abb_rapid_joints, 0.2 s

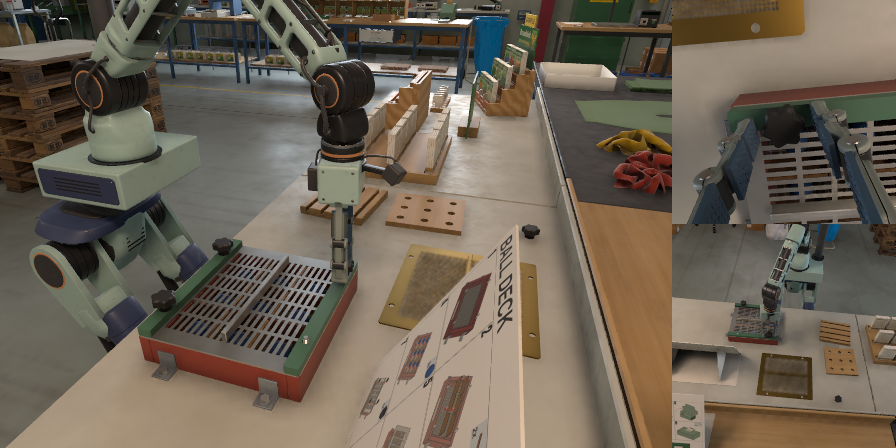R joints 6 42 -13 87 12 52 -33, 569 -144 91, 0 1 -100, 17 -99 -1, 50. Torso joints 338. Base. Camera 767 -767 500, -28 84 -46, 95 32 0
MoveAbsJ [6.3,41.8,-13.0,87.4,11.6,52.2,-33.0], vmax, fine, tool0;
g_MoveTo 50.0;
Set_torso [338.5];
Set_base [0.0,0.0,0.0];

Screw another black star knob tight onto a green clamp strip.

MoveAbsJ [11.1,41.2,-6.0,87.4,5.7,51.7,-57.4], vmax, fine, tool0;
